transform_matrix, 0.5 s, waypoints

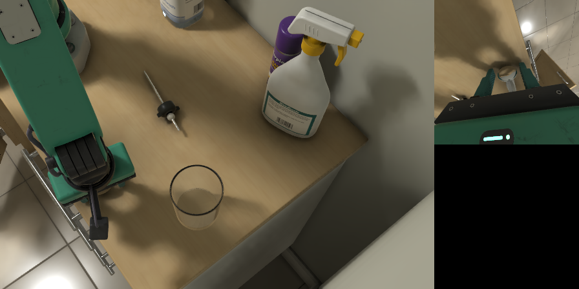R 311 -65 17, -19 4 -98, -21 -98 0, 53. Camera 641 -111 743, -34 30 -89, 62 78 3
matrix: 0.959 -0.210 -0.193 0.311 -0.206 -0.978 0.040 -0.065 -0.197 0.001 -0.980 0.017; gripper: 0.053

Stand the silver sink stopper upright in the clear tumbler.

matrix: 0.752 -0.207 -0.626 0.310 -0.160 -0.978 0.131 -0.065 -0.639 0.002 -0.769 0.018
